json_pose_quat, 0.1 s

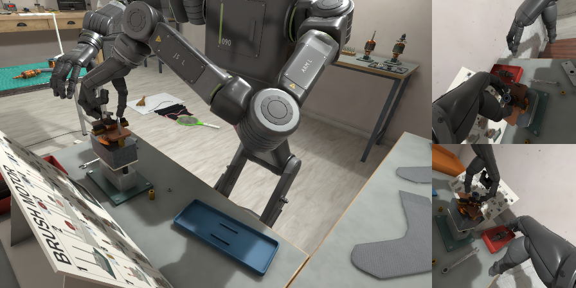R 436 -246 1020, 26 18 -95, 79 54 31, 96, tips 15 -12 123, 21 106 124, 4 106 125, -13 107 122, -29 105 102. L 447 -69 1031, 0 1 -100, -76 64 1, 33, tips 15 -23 125, 24 -71 125, 7 -71 125, -10 -40 62, -22 -40 55. Base. Camera 694 490 1303, -64 -56 -52, -69 72 6
{"right": {"position": [0.436, -0.246, 1.020], "rotation": [0.073, 0.462, 0.873, 0.139], "gripper": 0.096, "thumb": [0.015, -0.012, 0.123], "index": [0.021, 0.106, 0.124], "middle": [0.004, 0.106, 0.125], "ring": [-0.013, 0.107, 0.122], "little": [-0.029, 0.105, 0.102]}, "left": {"position": [0.447, -0.069, 1.031], "rotation": [0.003, -0.422, 0.907, 0.004], "gripper": 0.033, "thumb": [0.015, -0.023, 0.125], "index": [0.024, -0.071, 0.125], "middle": [0.007, -0.071, 0.125], "ring": [-0.010, -0.040, 0.062], "little": [-0.022, -0.040, 0.055]}, "base": [0.000, 0.000, 0.000]}

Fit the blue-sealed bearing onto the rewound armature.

{"right": {"gripper": 0.095, "thumb": [0.015, -0.013, 0.123], "little": [-0.028, 0.104, 0.102]}, "left": {"gripper": 0.034, "thumb": [0.015, -0.022, 0.125], "index": [0.024, -0.072, 0.125], "ring": [-0.010, -0.040, 0.065], "little": [-0.022, -0.039, 0.057]}}
